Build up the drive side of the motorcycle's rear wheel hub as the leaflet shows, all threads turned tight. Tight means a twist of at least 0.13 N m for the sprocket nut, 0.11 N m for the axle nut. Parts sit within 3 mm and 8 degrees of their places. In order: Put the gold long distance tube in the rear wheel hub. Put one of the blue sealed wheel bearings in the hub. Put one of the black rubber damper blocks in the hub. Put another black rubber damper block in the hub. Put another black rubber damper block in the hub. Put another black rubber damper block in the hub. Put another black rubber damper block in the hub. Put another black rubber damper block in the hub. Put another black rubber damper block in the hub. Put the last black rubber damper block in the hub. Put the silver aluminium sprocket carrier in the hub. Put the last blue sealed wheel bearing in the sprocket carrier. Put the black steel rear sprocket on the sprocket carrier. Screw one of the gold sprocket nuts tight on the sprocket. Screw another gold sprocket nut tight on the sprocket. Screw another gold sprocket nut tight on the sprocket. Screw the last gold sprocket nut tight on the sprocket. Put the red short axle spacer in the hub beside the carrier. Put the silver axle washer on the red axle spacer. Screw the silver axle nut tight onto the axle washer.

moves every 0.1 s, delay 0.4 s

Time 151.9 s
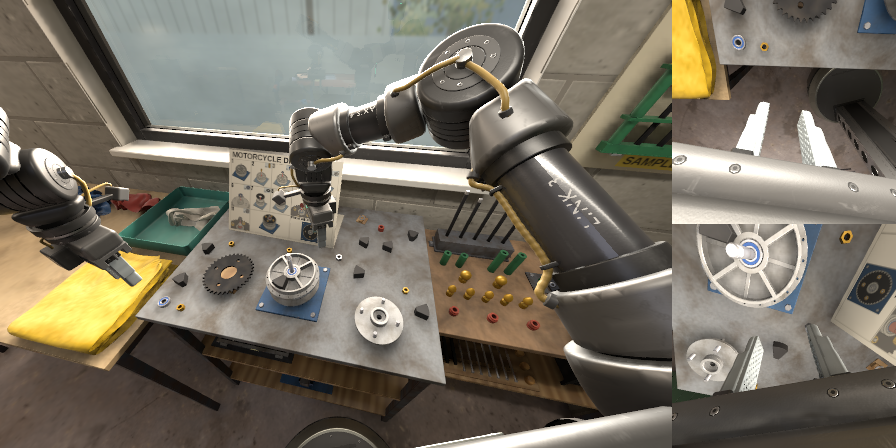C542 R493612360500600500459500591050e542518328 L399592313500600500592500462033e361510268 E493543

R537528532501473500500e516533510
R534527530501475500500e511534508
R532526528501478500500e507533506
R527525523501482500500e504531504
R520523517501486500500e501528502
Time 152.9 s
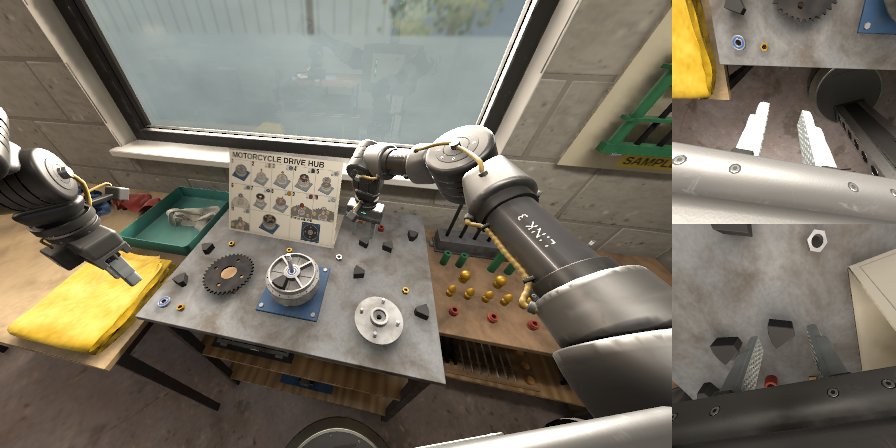C542 R525640388500600500405500532050e554549337 L399593313500600500592500462033e360510268 E493543

R501503501
R502507503
R501512503
R500516501
R500515500
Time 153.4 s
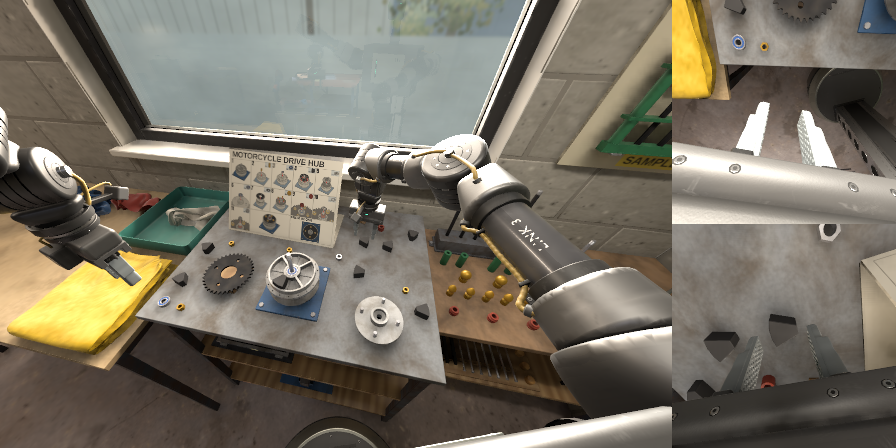C542 R525640389500600500405500530050e553549337 L399592313500600500592500462033e361510268 E493543

R500511500
R500505500
R500503499
hold
hold
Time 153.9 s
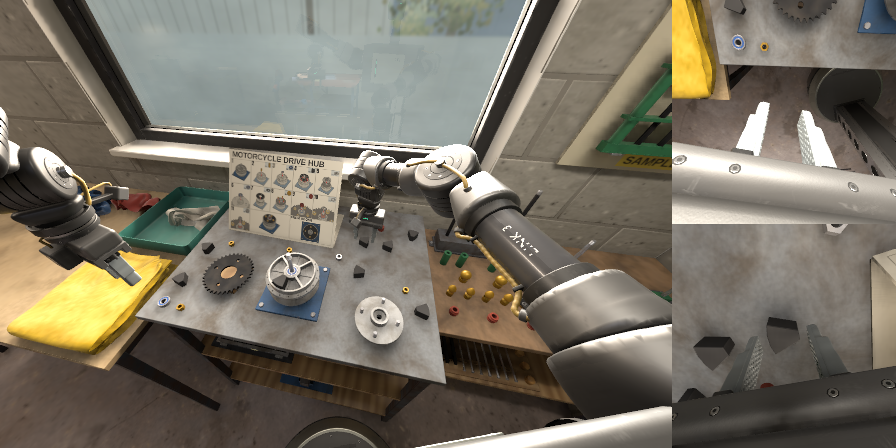C542 R526646390500600500405500530050e551554337 L399592313500600500592500462033e361510268 E493543

R500500500500500500460
R500500500500500500460
R500500500500500500460
R500500500500500500460
R500500500500500500490
R500500500500500500490
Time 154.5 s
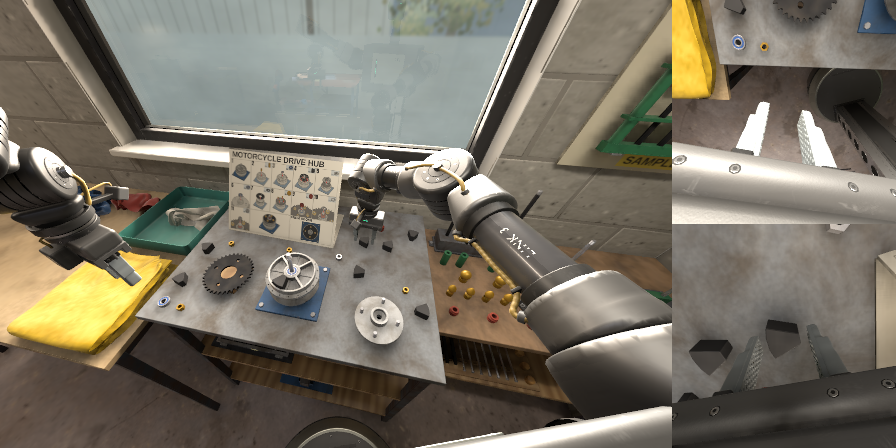C542 R526647390500600500405500530043e551555337 L399592313500600500592500462033e361510268 E493543

R500500500500500500490
R500500500500500500490
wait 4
R500497499
R500494497500501500500
R497489489500503500500
R494486478500506500500
R490481467500510500500
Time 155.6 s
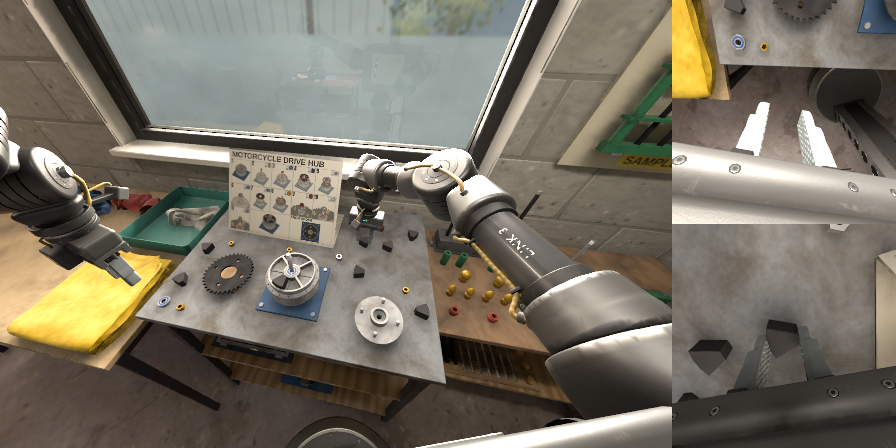C542 R526647390500600500405500530032e551554337 L399592313500600500592500462033e361510268 E493543

R488479459500513500500
R485478455500515500500
R483479453500517500500e517484499
R480479453499519500500e507479498
R478479454499520500500e498477497
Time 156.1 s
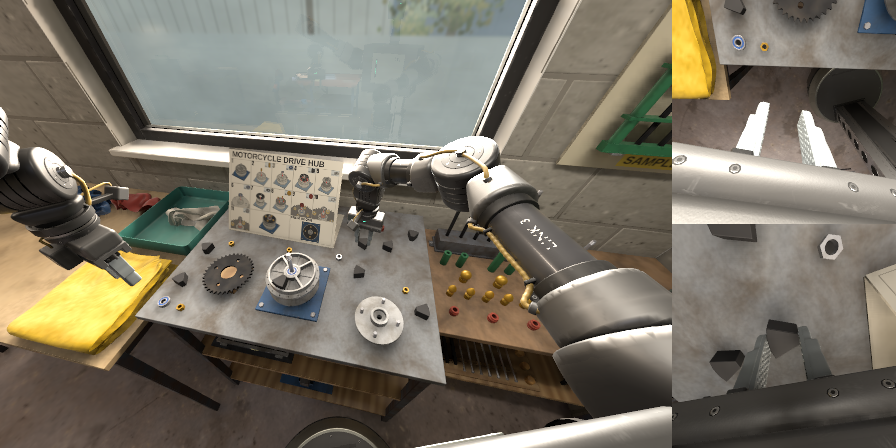C542 R523641380500600500408500540032e562547337 L399592313500600500592500462033e360510268 E493543

R473479456499520500500e488475496
R469478459499520500500e480479496
R463478464499521500500e473482496
R459479468499521500500e466481494
R456480475499520500500e461482492
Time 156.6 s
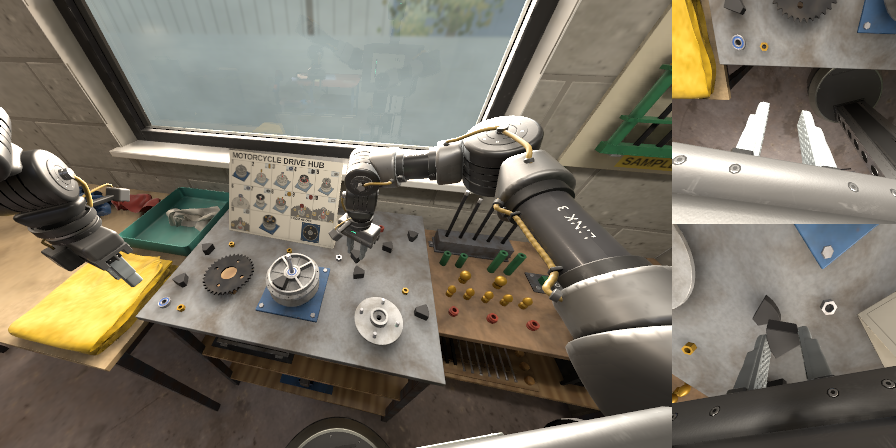C542 R514631358500600501425499566032e565537336 L399592313500600500592500462033e360510268 E493543

R454481478499519500500e457484490
R452483480500519500500e455484487
R453486482500518500500e455488486
R458493485500515500500e461497488
R464500487500513500500e468506491
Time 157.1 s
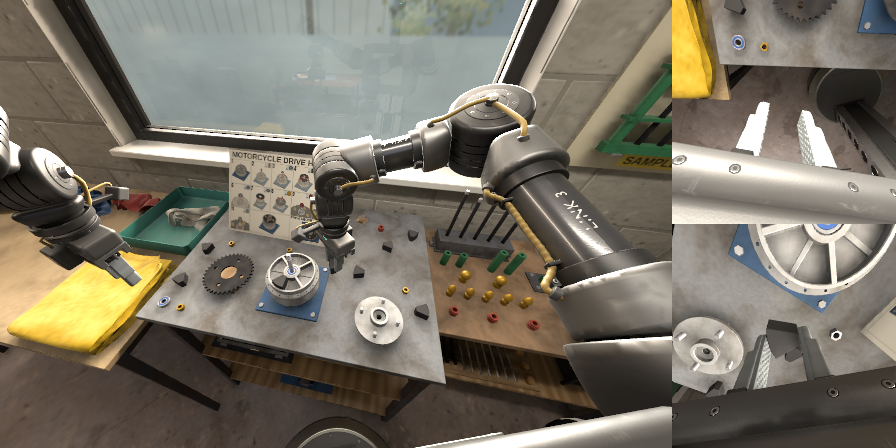C542 R494620342500600500451500587032e549528333 L399592313500600500592500462033e361510268 E493543

R476506492500509500500e477508494
R486508495500506501500
R494507498500503501500
R498506499
R500503500500501500500
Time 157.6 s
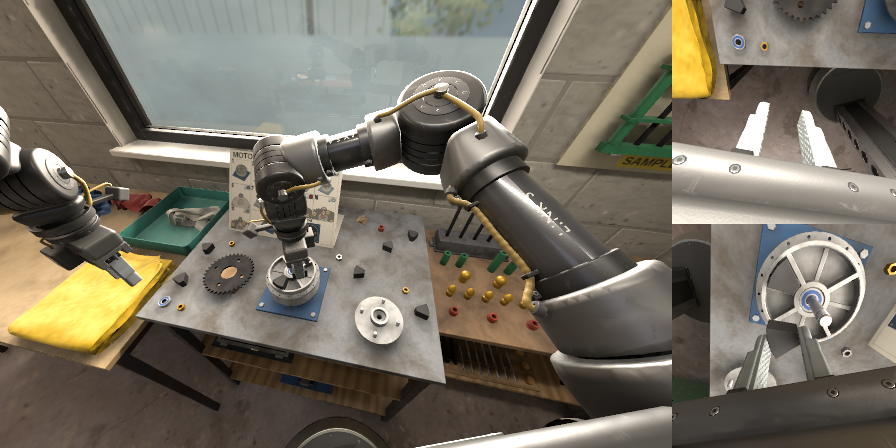C542 R474617335501600500476500597032e530527328 L399592313500600500592500462033e361510268 E493543

hold
R500500500
hold
hold
R501505500
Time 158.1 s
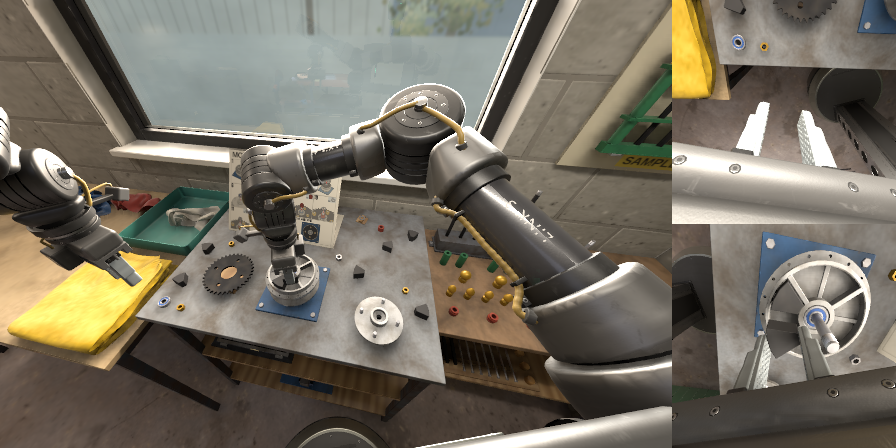C542 R471619334500600500481500598032e529529328 L399592313500600500592500462033e360510268 E493543

R501509500
R501513500
R500512500
R500511500
R501510499
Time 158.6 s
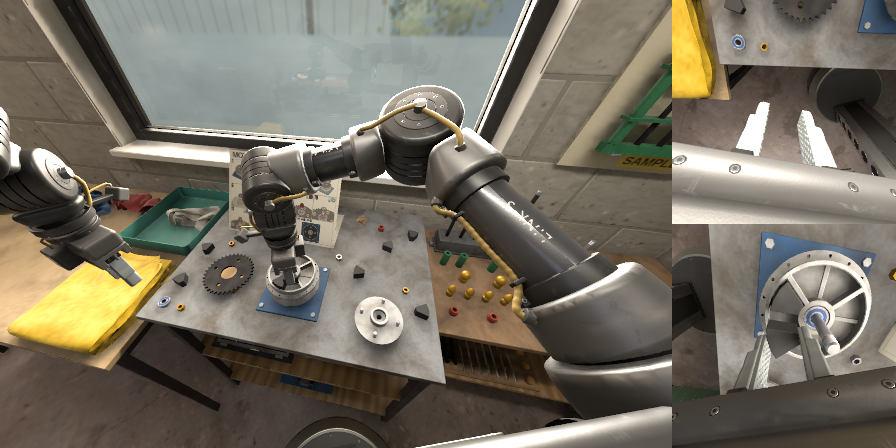C542 R471622334500600500481500598032e529530328 L399592313500600500592500462033e360510268 E493543

R501509500
R501508500
R501506500
R500505500
R500503500
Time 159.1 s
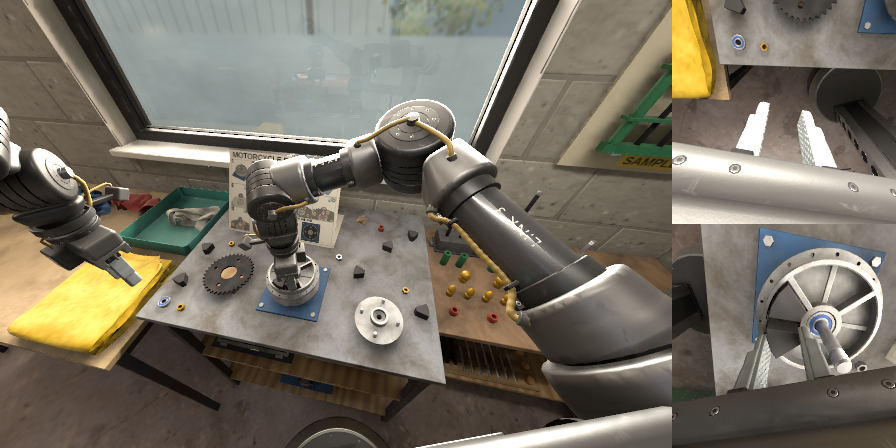C542 R472627334500600500481500598032e528534329 L399592313500600500592500462033e361510268 E493543

R500502500500500500510
R501500500500500500507
hold
R500500500
hold
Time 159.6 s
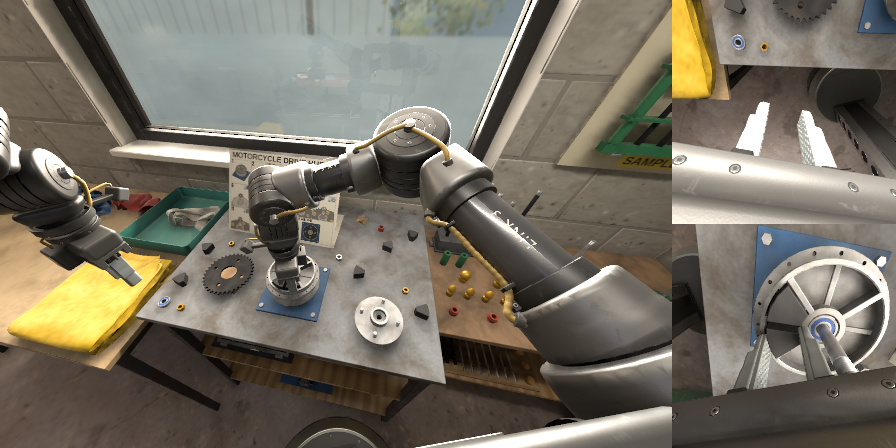C542 R472629334500600500481500598032e528536329 L399592313500600500592500462033e361510268 E493543

hold
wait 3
R501490498
R504481496500499500511
R517479495500496500500
R532486494500492500500e531483507
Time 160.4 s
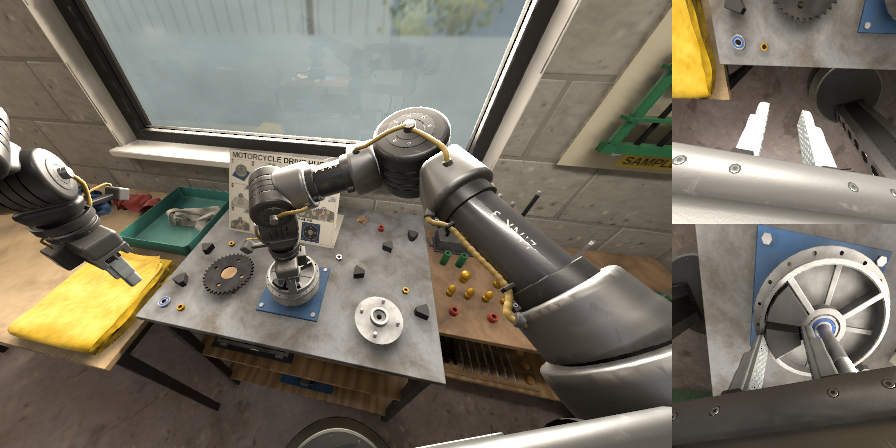C542 R472629334500600500481500598039e528536329 L399592313500600500592500462033e360510268 E493543

R546496495500486500500
R554504495500481500500
R557509494500478500500
R555511494500477500500
R555512494499476499500e547499505
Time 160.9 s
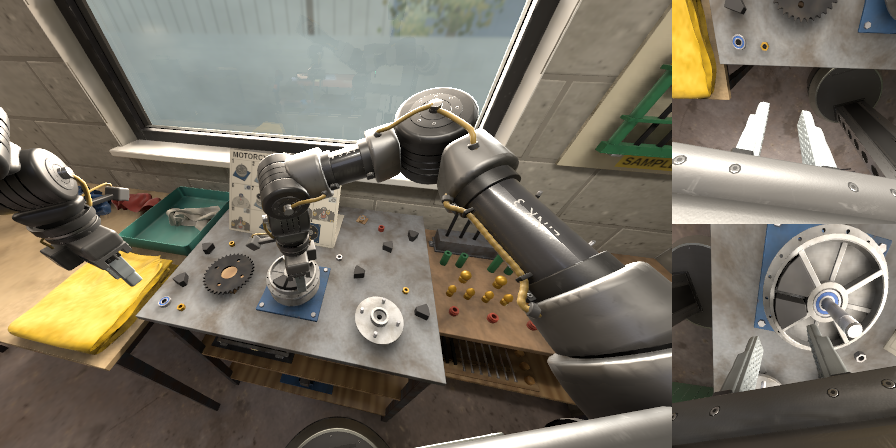C542 R485623331500600500467500594050e539529331 L399592313500600500592500462033e361510268 E493543

R555511494499475499500
R556510494500475499500
R556511494500474500500
R555511494500475500500
R556511495500475500500e550505492
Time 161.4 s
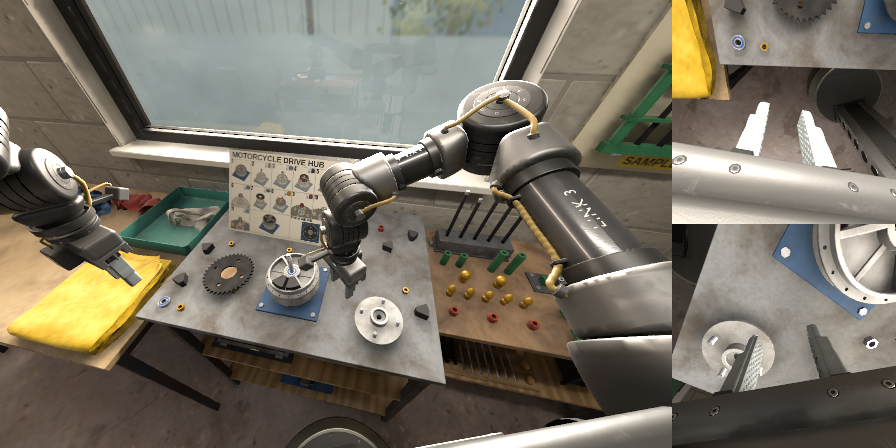C542 R509627329500600500436500577050e563529334 L399592313500600500592500462033e360510268 E493543

R555511494500476500500
R554511494500476500500
R554513494500478499500
R551514495500481499500
R540514496500485499500
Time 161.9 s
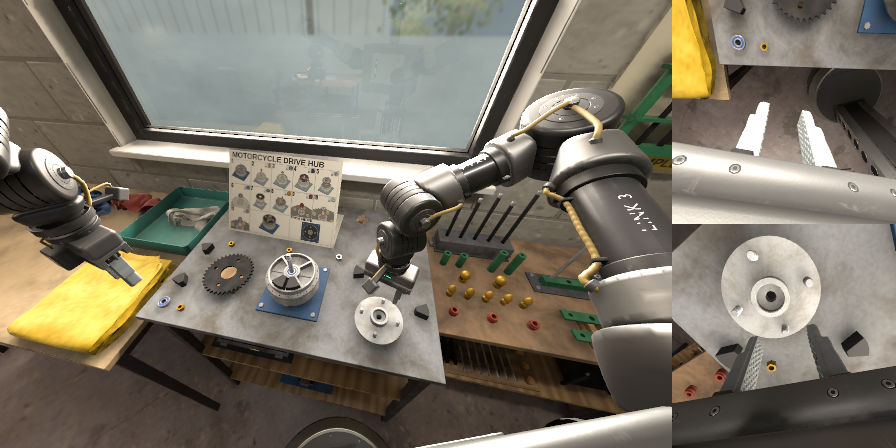C542 R539633326499600500408499539050e588531332 L399592313500600500592500462033e361510268 E493543

R525513498500490500500e527518489
R511508499e516516494
Re506508498
R500500500
hold
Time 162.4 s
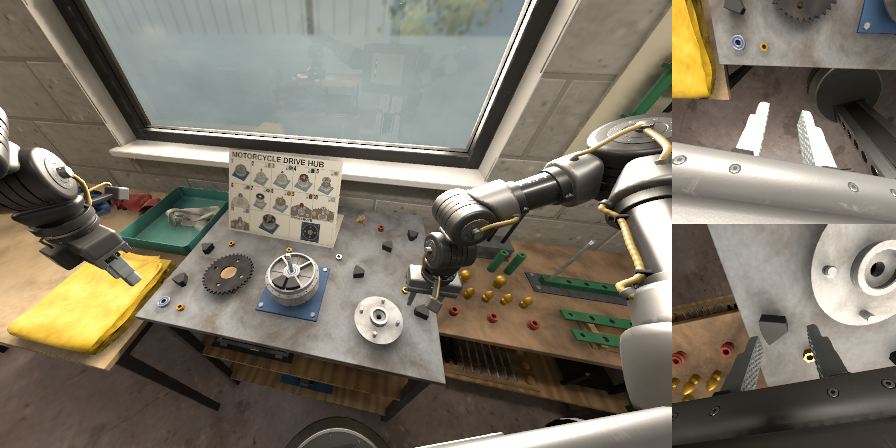C542 R558640323500600500401500514050e610538324 L399592313500600500592500462033e360510268 E493543

hold
R501503502500498500500
R502506503500497500500
R502513502500497500500
R501516500
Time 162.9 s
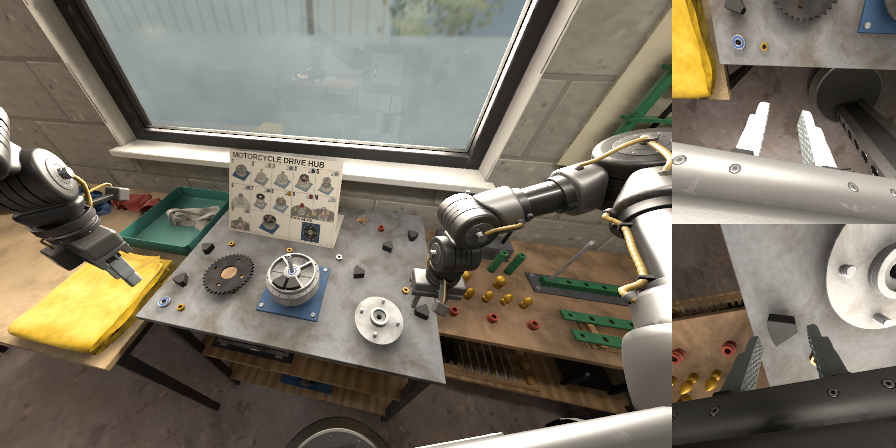C542 R559640323500600500401500513050e612541324 L399593313500600500592500462033e360510268 E493543

R500515499
R500510500
R500506500
R500503500
hold
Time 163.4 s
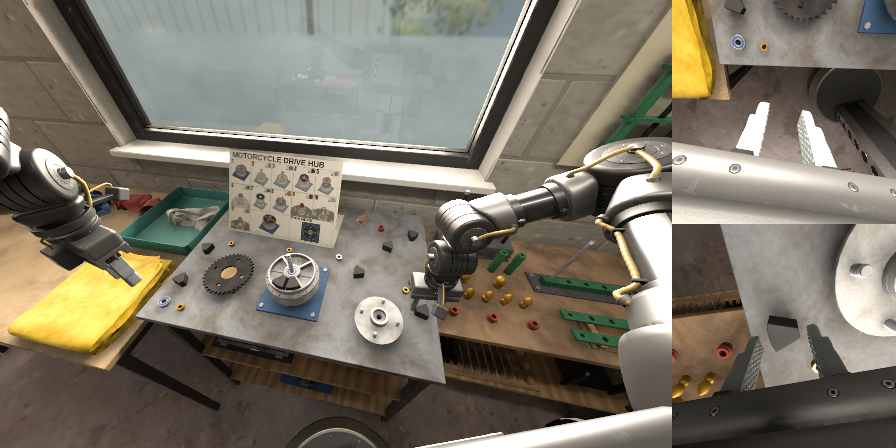C542 R560646324500600500401500510050e611545324 L399592313500600500592500462033e360510268 E493543

hold
R500500500500500500460
R500500500500500500460
R500500500500500500460
R500500500500500500460
hold
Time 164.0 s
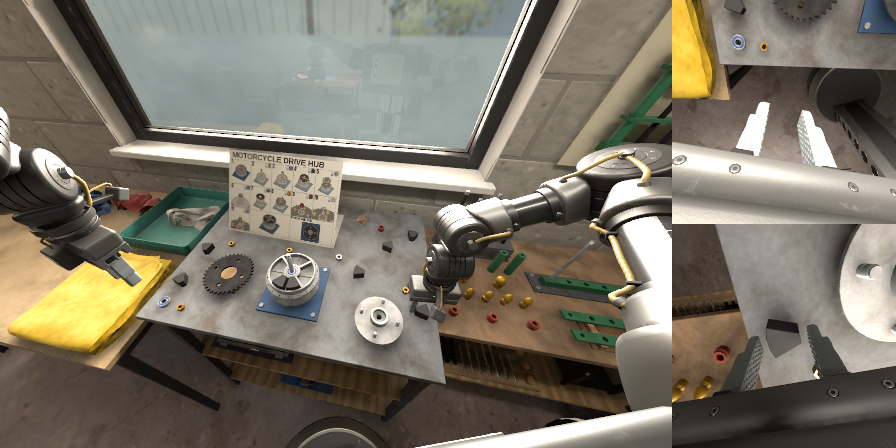C542 R560648324500600500401500510049e611546325 L399592313500600500592500462033e360510268 E493543

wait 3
R500495500
R498489500
R490483502500499500500
R481480505500498500500
R470478509500497500500
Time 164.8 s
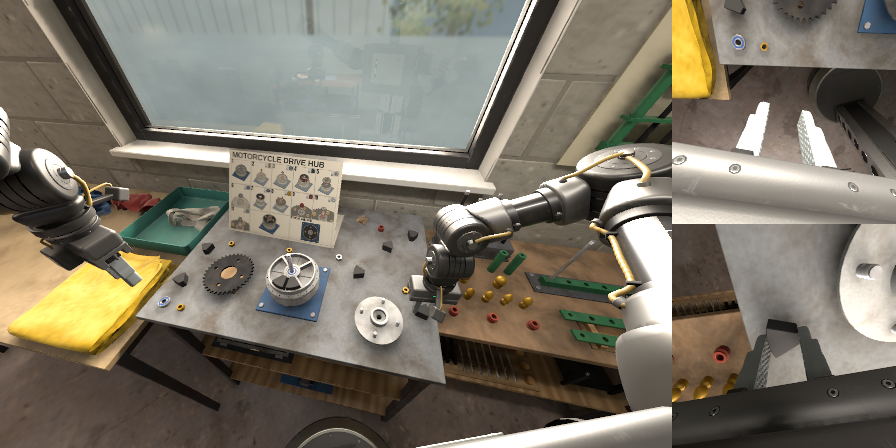C542 R560648324500600500401500510032e611546325 L399592313500600500592500462033e360510268 E493543

R460476511500496500500
R452477513499495500500e454479516
R448479514500494500500e449480514
R447482514500494500500
R446484514500493500500
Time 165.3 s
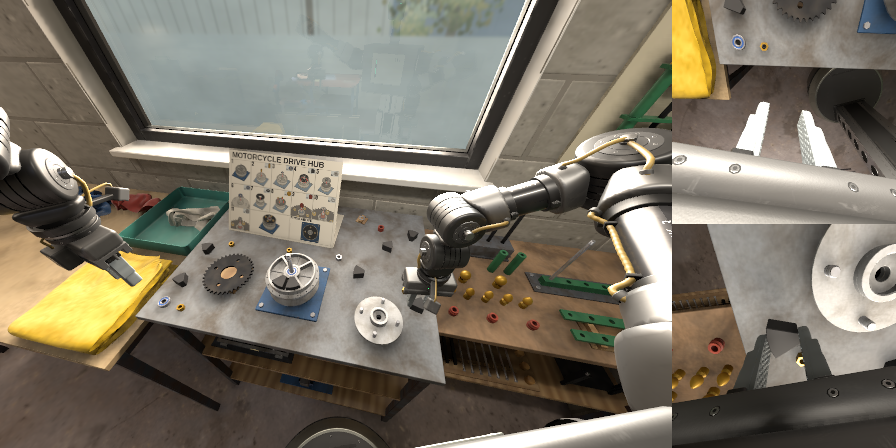C542 R551639327500600500400500507032e602539328 L399592313500600500592500462033e360510268 E493543

R445484515500493500500
R444484516500494500500
R444484516500494501500
R445485515500494501500e449490498
R445485515501494501500
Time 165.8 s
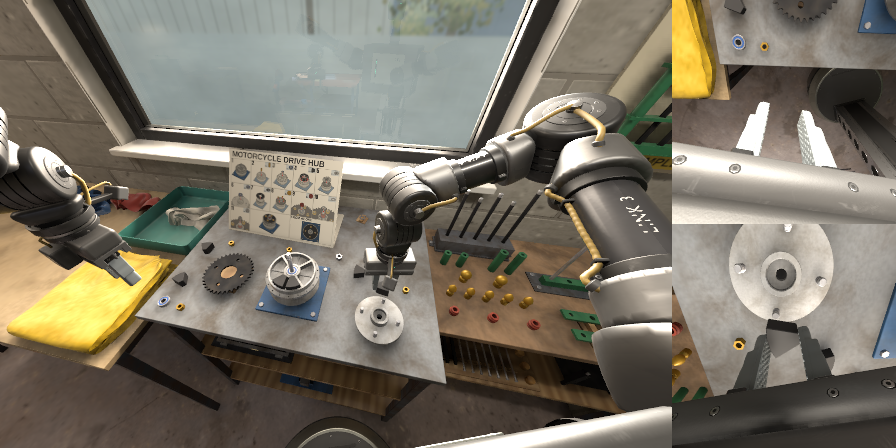C542 R526629334500600500400500497032e577531334 L399592313500600500592500462033e361510268 E493543

R447486514501494500500
R449488514501495500500
R454491513500495500500
R466495510
R478499506500498501500
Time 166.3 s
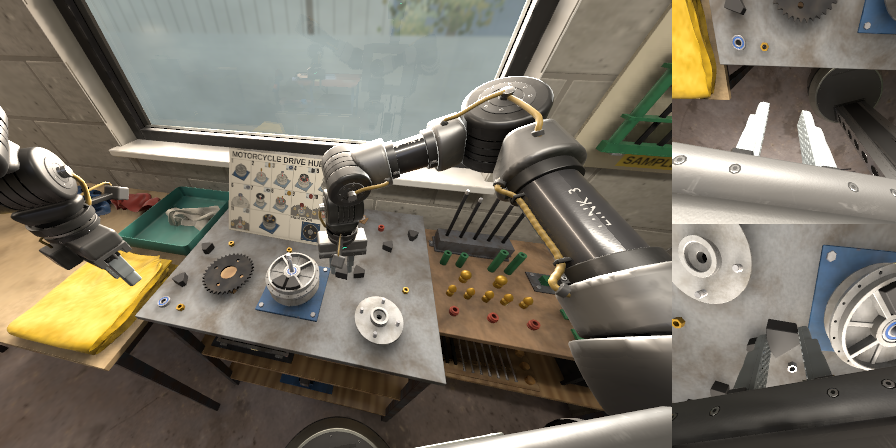C542 R498622341500600500401500487032e551527333 L399592313500600500592500462033e361510268 E493543

R490502503
R497502501
R500501501
hold
hold
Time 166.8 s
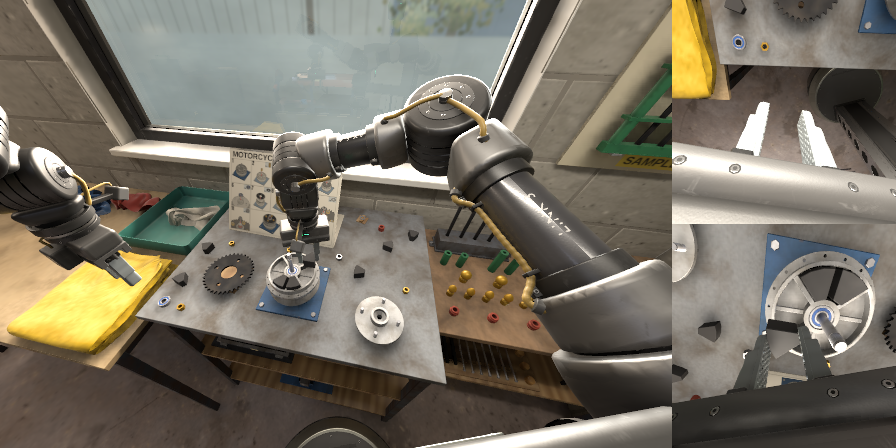C542 R481619346500600500402500481032e536528330 L399592313500600500592500462033e361510268 E493543

hold
hold
R501505500
R501510500
R500513500
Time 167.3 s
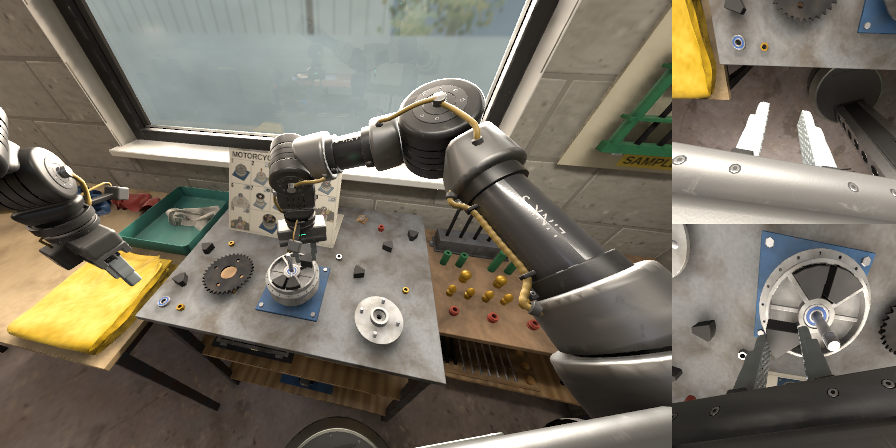C542 R480619346500600500402500481032e536528330 L399592313500600500592500462033e361510268 E493543

R500512500
R500512500
R500511500
R500509500
R500507500
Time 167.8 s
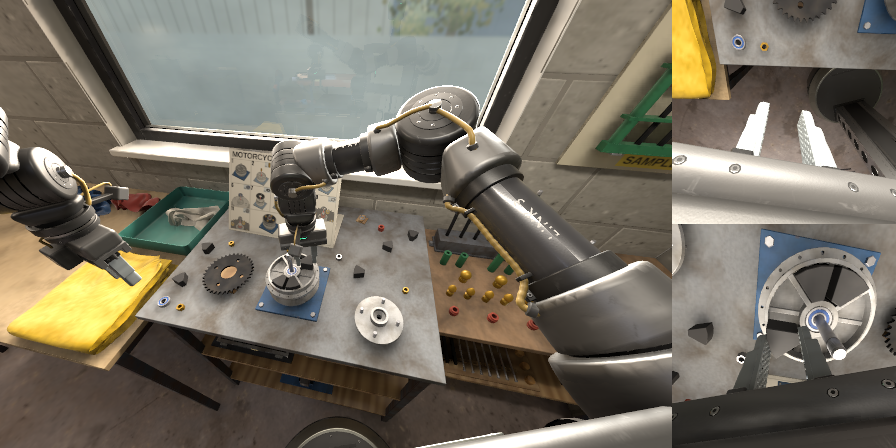C542 R480623346500600500402500481032e535531330 L399592313500600500592500462033e361510268 E493543

R500506500
R500504500
R500503500
R500501500500500500510
R500501500500500500507
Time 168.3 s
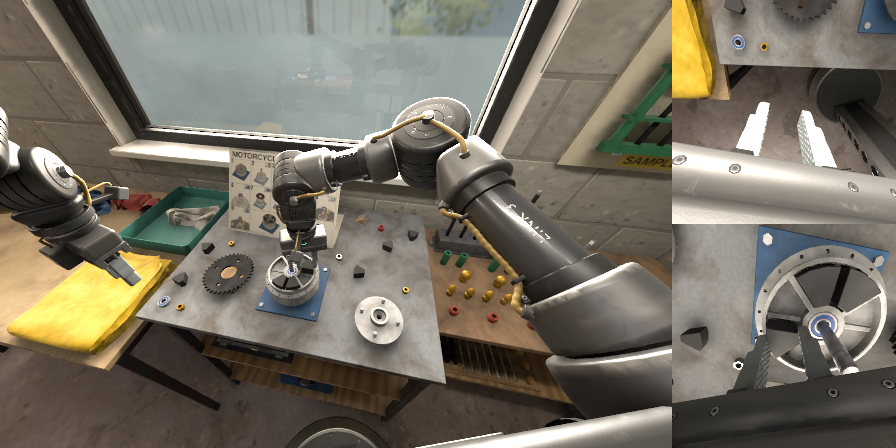C542 R480628347500600500402500481032e535534331 L399592313500600500592500462033e361510268 E493543

hold
hold
hold
hold
R502490500
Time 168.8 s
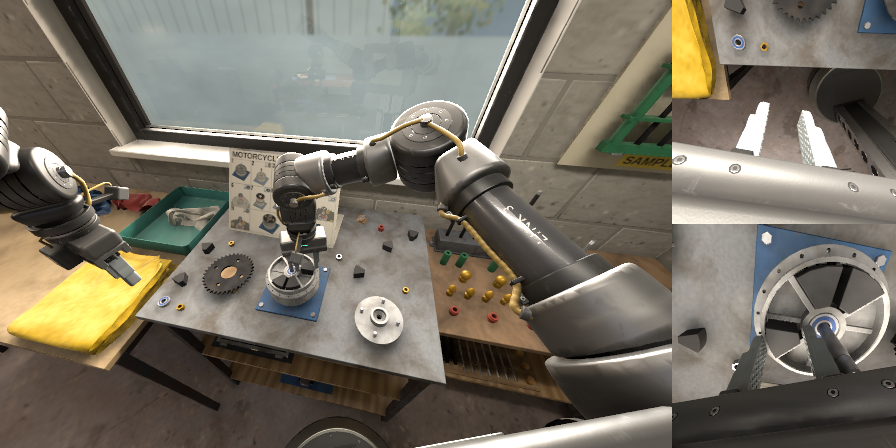C542 R480629347500600500402500481039e535535331 L399592313500600500592500462033e361510268 E493543

R505482501500500500511
R517479508501501500500
R529486515500502500500
R541497522500505500500e532493507
R546506526500507500500
R547511527500508500500 L501500500500499500500
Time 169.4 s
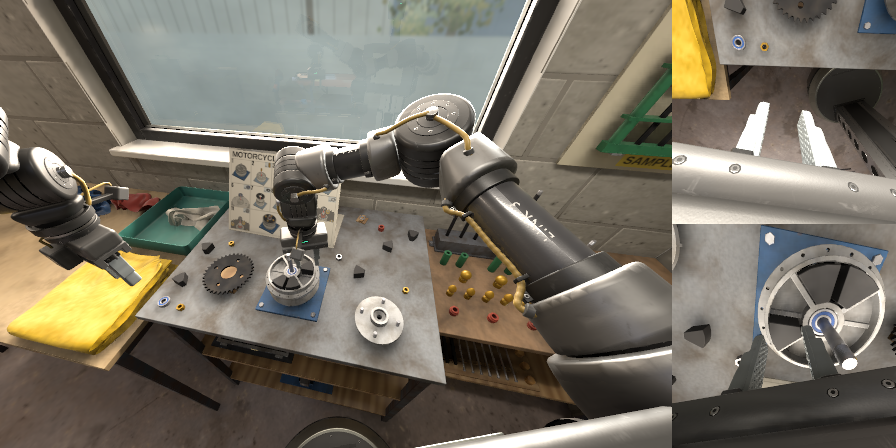C542 R482624348500600500402500481047e538531331 L399592313500600500592500462033e361510268 E493543

R547513527500508500500
R547512526500508500500
R547512526500509500500
R547513526500509499500
R547513527500509499500
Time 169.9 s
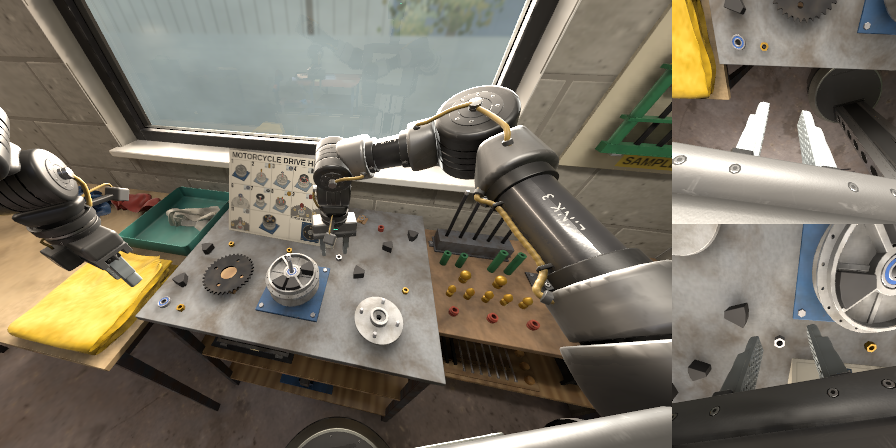C542 R506627361500600500400500493050e555532335 L399593313500600500593500463033e360510268 E493543

R546513526500509500500
R546513526500509500500
R545514525500508500500
R542514524501506500500
R532515518501505500500
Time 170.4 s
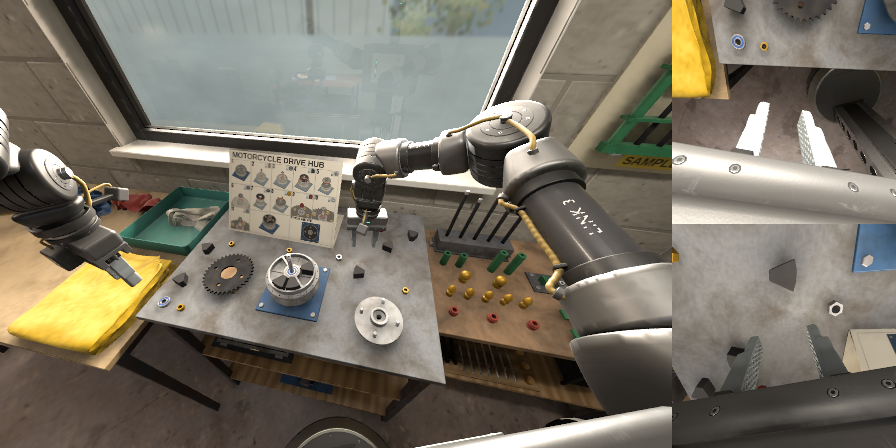C542 R527632373500600500400500507050e569537336 L399593313500600500593500463033e360510267 E493543

R521514512
R510509505500502500500
hold
hold
R500500500
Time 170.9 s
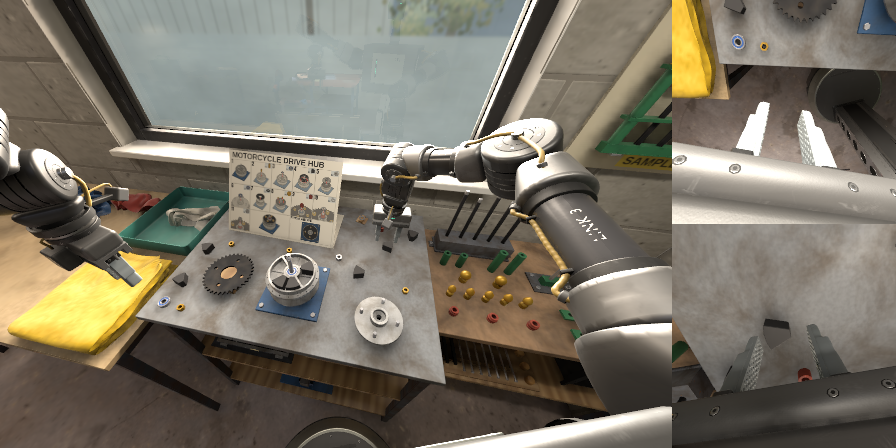C542 R545640383500600500401500517050e576543336 L399592313500600500593500463033e360510267 E493543

hold
R500500500
R500498501
R501494502500499500500
R502495503
R502500503500498499500
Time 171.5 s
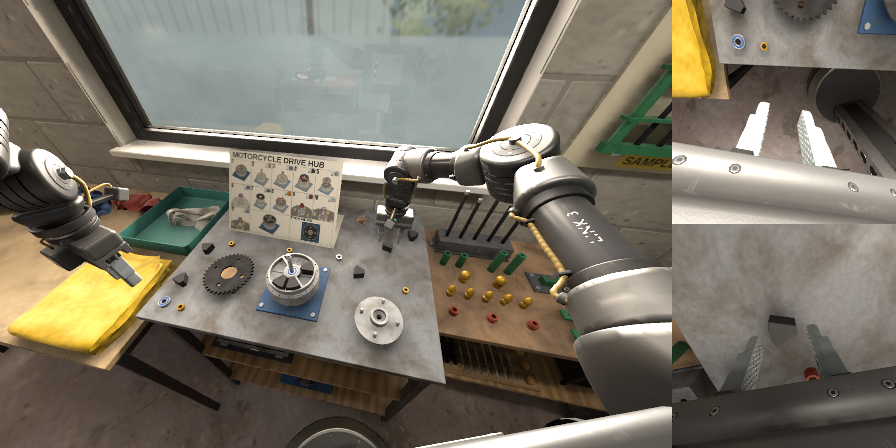C542 R546641383500600500402500518050e577544336 L399592313500600500593500463033e360510268 E493543

R501505501
R500504501500499500500
R500501500
hold
hold
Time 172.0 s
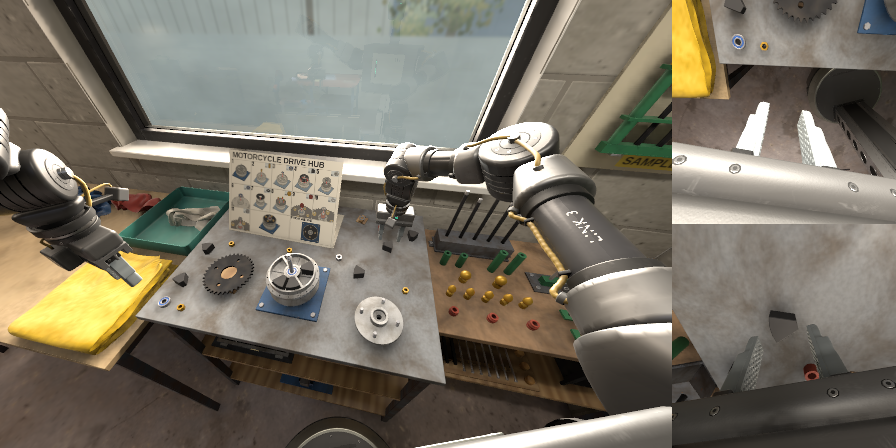C542 R546640384500600500401500516050e576544336 L399592313500600500593500463033e360510268 E493543

R500504500
R500509500
R500514499
R500515499
R501513500
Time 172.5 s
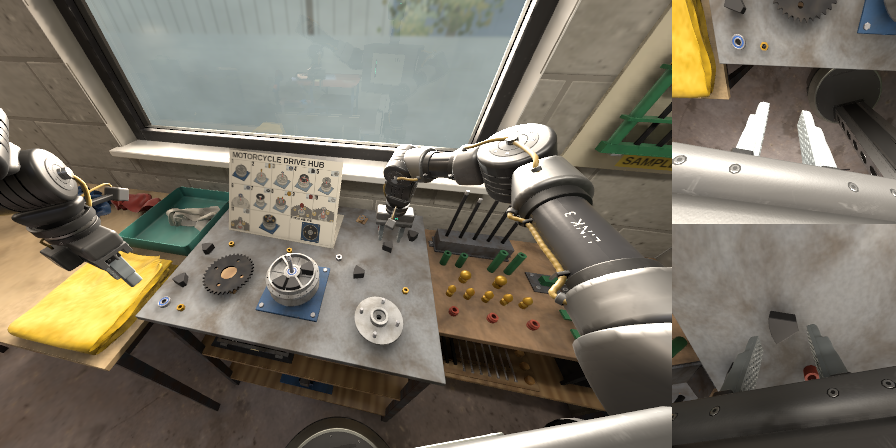C542 R546641384500600500401500516050e576544336 L399592313500600500593500463033e360510268 E493543

R501509500
R500505500
hold
R500501500
hold
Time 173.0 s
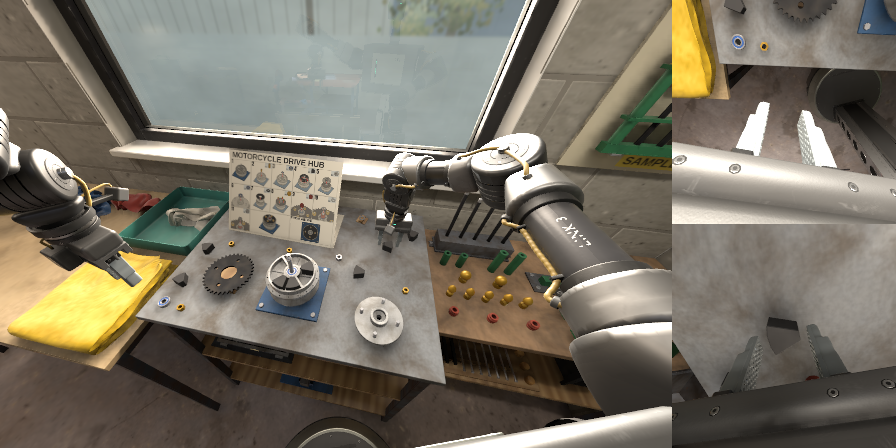C542 R547647384500600500401500516050e575549337 L399592313500600500593500463033e360510268 E493543

R500500500500500500460
R500499500500500500460
R500499500500500500460
R500500500500500500463
hold
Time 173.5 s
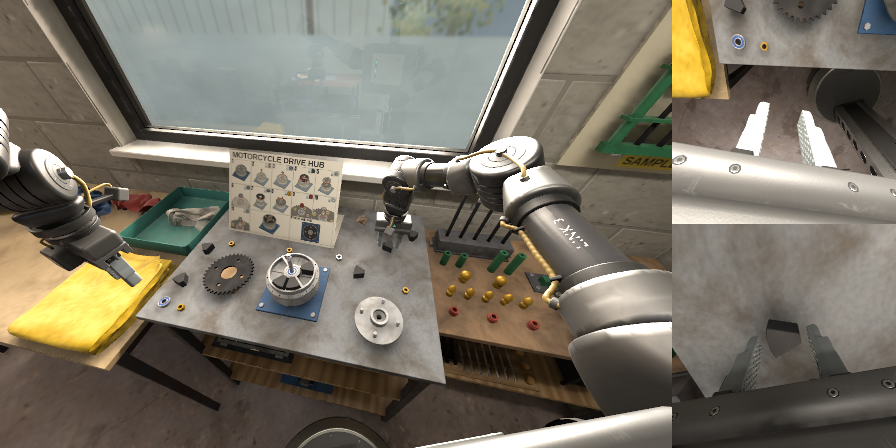C542 R547648384500600500401500516050e575549337 L399593313500600500593500463033e360510268 E493543

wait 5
R499497499
R497494497
R489488492500501500500
R479484485500503500500
R468479479500505500500
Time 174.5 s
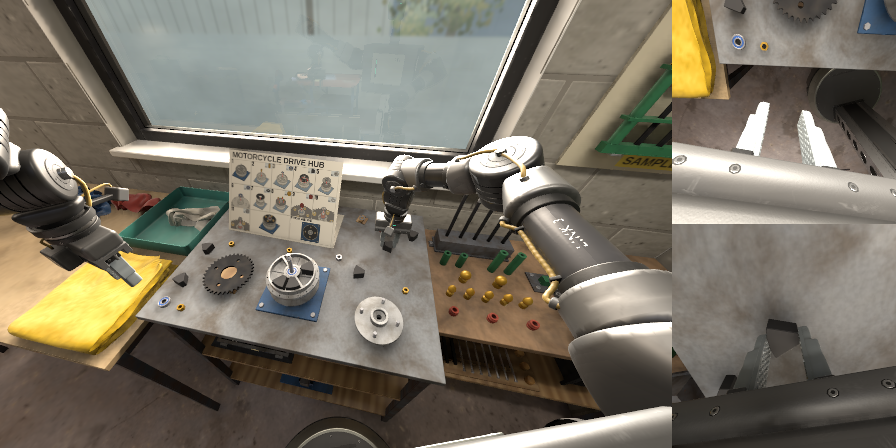C542 R546647384500600500401500516032e575549337 L399593313500600500593500463033e360510268 E493543

R461476474500506500500
R457476471500507500500
R456476469500508500500
R455476469499509500500
R455477470499509500500e473486499
